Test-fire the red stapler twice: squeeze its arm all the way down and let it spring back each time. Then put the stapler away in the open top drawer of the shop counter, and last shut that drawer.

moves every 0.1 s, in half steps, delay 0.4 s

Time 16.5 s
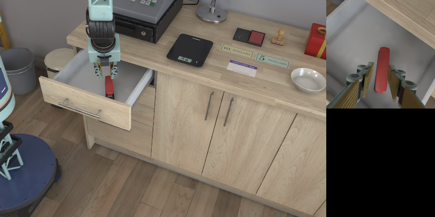C546 R458740536495593536599499515035e451544505

R459506402
R456510401
R458516404499500503500
R461536414
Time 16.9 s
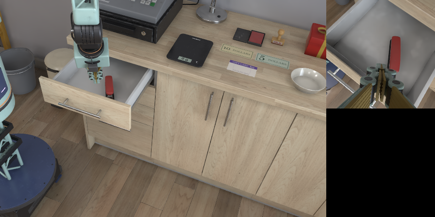C546 R450732518495592539599498515000e442537488

R467558429
R481584458497498504500
R490598483
R499602498
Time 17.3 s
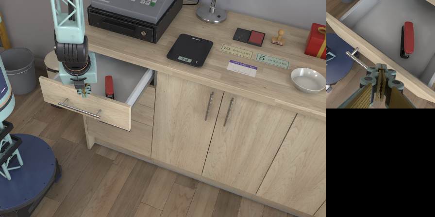C546 R440734495496591541599498515000e438538466

R501592506498500501500
R502564508
R504542503
R503516501
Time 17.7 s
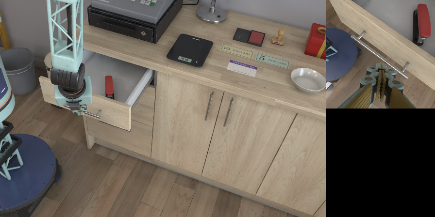C546 R437752488494591542599500516000e445554451

R502506499
R500500500
hold
R501500502
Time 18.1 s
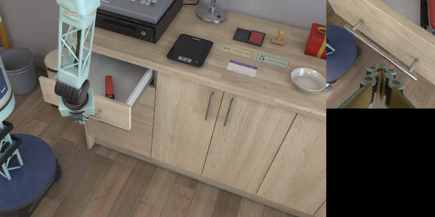C546 R437764489493591542599500516000e455570448

R504500511
R511500528
R520500553
R529498576
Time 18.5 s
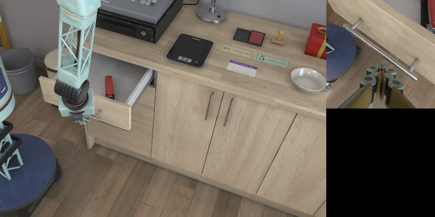C546 R437765489494591541599500516000e455570448

R536498592
R537498599
R537498599
R537498599
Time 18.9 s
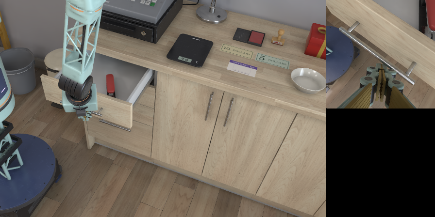C546 R440765496494591541599500515000e458570454

R537498599
R537498599
R539498598
R539498598
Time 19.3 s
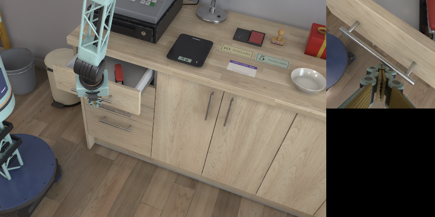C546 R448765517493592540599501516000e465570478

R539498598
R538498596
R533498584
R528498571
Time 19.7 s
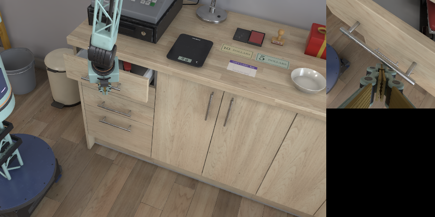C546 R456764538493592540599501516000e469569501

R518498549
R512498530
R507500512
hold
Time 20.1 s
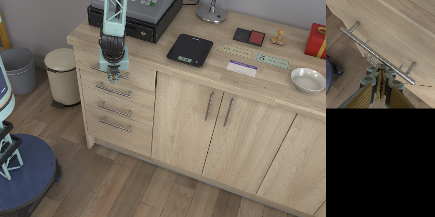C546 R463764557493592540599501516000e468569522

hold
R503496498
R498490488502500499540
R489478465500500500540
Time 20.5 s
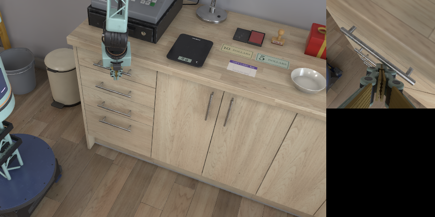C546 R465764562493591540599501516000e468569528

R479468443500500500540
R477454435500500500540
R476444436500500500540
R478442444500500500540
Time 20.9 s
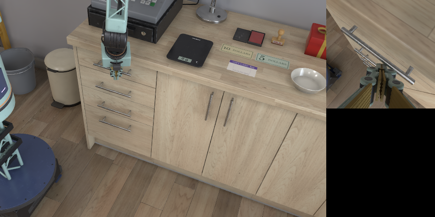C546 R465763561493591541599500516000e468569527

R479450450499500503540
R485464465499498503540
R488476479499498503540
R495492491499500503531
